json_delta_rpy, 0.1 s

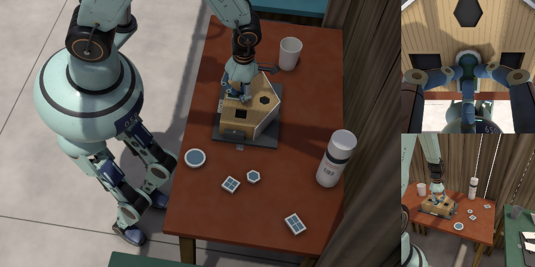R 334 173 895, 0 1 -100, -18 -98 -1, 16, tips 0 -17 143, 16 9 143, -12 7 143. Base. Camera 671 -665 1968, -28 50 -82, 87 49 0

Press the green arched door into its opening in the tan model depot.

{"arm": {"position": {"x": -4.0, "y": -1.4, "z": 2.6}, "grip": 0.38, "thumb": {"thumb_x": 0.0, "thumb_y": -3.0, "thumb_z": 0.0}}}
